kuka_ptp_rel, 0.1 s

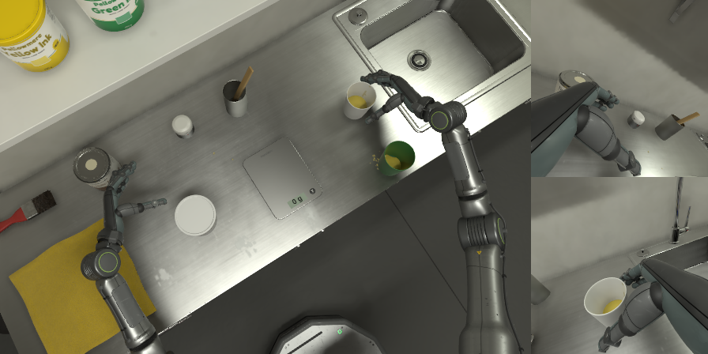R joints 39 50 61 69 -55 32, 835 -551 85, 38 64 -67, 86 -50 0, 114, tips 17 -12 147, 25 124 148, 4 125 149, -15 125 145, -34 123 122. L joints 58 19 51 64 -52 29, 940 141 136, 16 -89 -42, -98 -17 0, 114, tips 18 13 147, 25 -124 148, 5 -125 149, -15 -125 145, -33 -119 124. Torso joints 711. Camera 555 -11 1267, 20 -12 -97, -53 -85 0

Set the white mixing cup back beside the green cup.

R: PTP_REL {A1 0.06, A2 1.77, A3 0.01, A4 1.67, A5 -0.85, A6 -0.24}
L: GRIP(114.0)
